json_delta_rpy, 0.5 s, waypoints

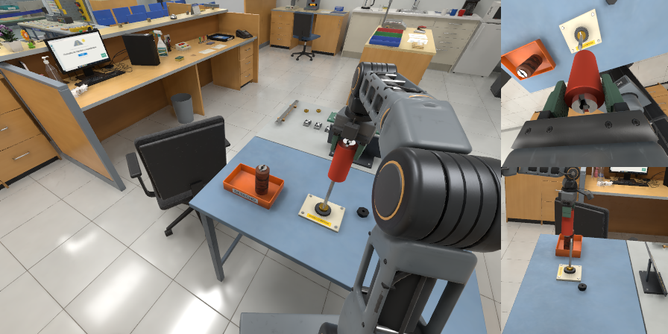R 506 -89 327, -1 0 -100, -62 -79 0, 54. Base. Camera 24 168 694, 74 1 -67, 2 -100 0

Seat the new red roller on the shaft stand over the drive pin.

{"arm": {"position": {"x": 20.4, "y": -7.5, "z": -0.2}, "rotation": {"roll": 0.0, "pitch": -0.1, "yaw": 6.7}, "grip": 0.47}}
